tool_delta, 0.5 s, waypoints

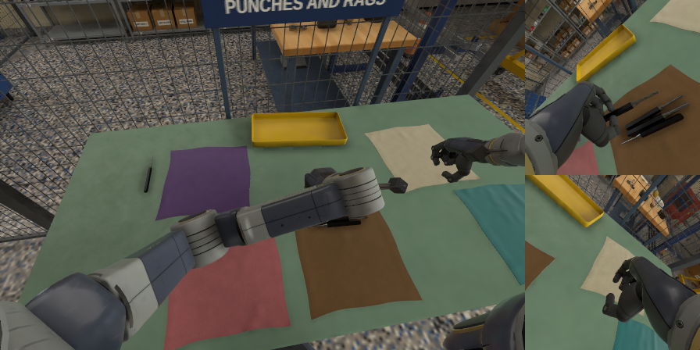R 476 492 395, -1 100 -1, -11 0 99, 13, tips 17 27 107, 17 67 107, 7 43 74, -10 41 66, -22 39 59. L 158 526 329, 0 100 0, 11 0 -99, 2, tips 17 -33 107, 19 -57 108, 6 -44 64, -10 -42 57, -22 -41 52. Base. Head 0 52. Camera 1454, 0 79 61, 100 0 0

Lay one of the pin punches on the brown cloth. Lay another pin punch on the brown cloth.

R501500500500500500501t500500500i500500500m500500500r500500500l500500500 L536523522500501500498t500496498i500504498m500500500r500500500l501501501 B501500500
